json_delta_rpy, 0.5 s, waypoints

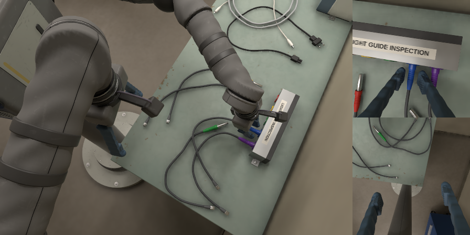R 392 -139 327, 0 0 -100, 0 -100 0, 124. L 712 -1 39, 29 1 -96, -31 -95 -10, 27. Camera 570 -287 829, -13 33 -93, 98 21 -7

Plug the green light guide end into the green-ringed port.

{"right": {"position": {"x": 0.0, "y": -0.1, "z": 0.0}}, "left": {"position": {"x": -30.1, "y": -2.2, "z": 32.2}, "rotation": {"roll": -0.8, "pitch": -0.5, "yaw": 7.0}}}
